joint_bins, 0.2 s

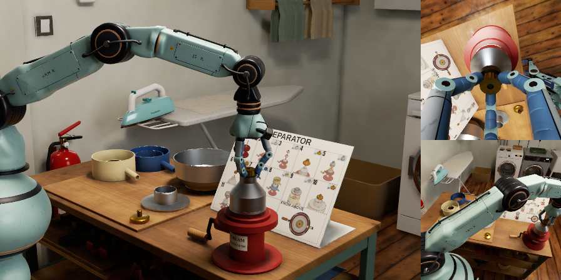R joints 55 54 50 5 73 170, 382 -550 252, 1 0 -100, -68 73 -1, 28, tips 0 -22 147, 19 11 146, -19 11 146. Torso joints 312. Base. Camera -715 -1511 721, 68 68 -26, 71 -71 0

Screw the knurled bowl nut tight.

128 128 128 128 128 120 25 128 122 130 136 131 132 121 134 132 128 128 128 128
